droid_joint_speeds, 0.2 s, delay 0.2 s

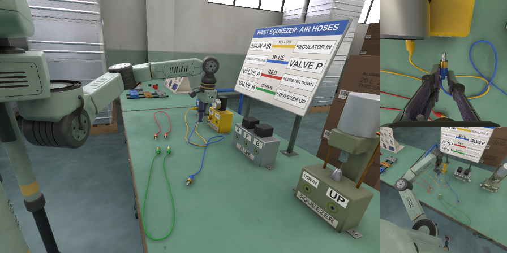R joints -53 102 82 86 82 100 156, 779 106 71, 0 7 -100, -17 -98 -7, 13. Torso joints 581. Base. Camera 246 -564 382, 52 76 -38, 83 -55 4

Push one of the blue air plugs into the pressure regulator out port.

[0.02, 0.00, 0.01, -0.03, 0.01, 0.00, 0.01, 1.00, 0.000, 0.000, 0.000, 0.00]
